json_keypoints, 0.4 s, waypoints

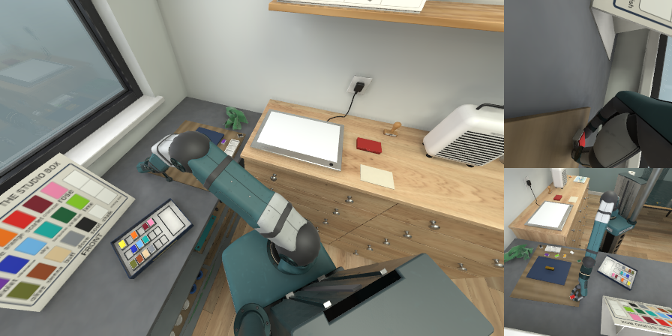R 679 421 23, 74 -14 -65, 12 99 -7, 7, tips 15 31 124, 15 63 125, 6 44 73. Base. Camera 8 146 710, 54 -22 -81, -37 -93 0
{"arm": {"points": [590.1, 437.1, 101.8, 677.8, 407.1, 24.4, 681.1, 434.1, 22.5], "thumb": [15.2, 30.9, 124.1], "index": [15.3, 62.7, 125.2], "middle": [6.1, 43.6, 72.9]}, "base": [0.0, 0.0, 0.000]}

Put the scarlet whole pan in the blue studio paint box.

{"arm": {"points": [589.6, 436.3, 101.5, 677.1, 403.6, 24.5, 681.1, 436.2, 22.2], "thumb": [15.1, 27.0, 124.0], "index": [15.2, 65.8, 125.2], "middle": [6.5, 43.5, 73.0]}}
